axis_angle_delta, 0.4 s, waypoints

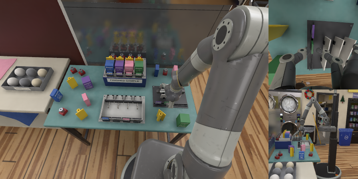R 489 67 922, 9 2 -100, 97 22 9, 17, tips 0 -21 175, 30 124 157, 0 19 178, -30 125 157. Base. Head 15 56. Camera 9 176 1704, 54 15 -83, 27 -96 0

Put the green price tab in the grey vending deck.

position: -0.1 0.0 -1.1; rotation: 0.09 -1.00 0.04 0.1; gripper: 0.5; thumb: 0.0 0.6 0.0; index: 0.0 0.0 0.0; middle: 0.0 -0.7 0.0; ring: 0.0 0.0 0.0
base: 0.0 0.0 0.0
